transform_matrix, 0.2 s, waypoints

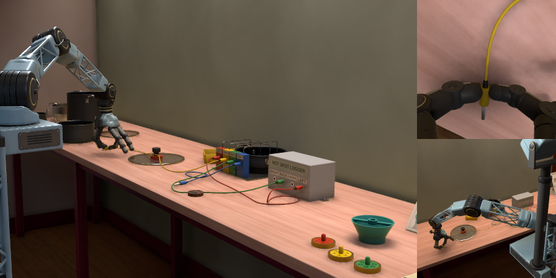R 720 570 26, 2 -3 -100, 50 -86 4, 6, tips 0 -18 157, 30 111 167, 0 12 160, -30 110 169. Camera -657 -1929 559, 61 77 -17, 78 -62 0
matrix: 0.863 0.504 0.024 0.720 0.505 -0.863 -0.027 0.570 0.007 0.035 -0.999 0.026; gripper: 0.006; thumb: 0.000 -0.018 0.157; index: 0.030 0.111 0.167; middle: 0.000 0.012 0.160; ring: -0.030 0.110 0.169

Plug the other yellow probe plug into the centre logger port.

matrix: 0.740 0.673 0.021 0.706 0.673 -0.739 -0.017 0.533 0.004 0.027 -1.000 0.052; gripper: 0.000; thumb: 0.000 -0.010 0.153; index: 0.030 0.103 0.172; middle: 0.000 -0.002 0.152; ring: -0.030 0.102 0.174
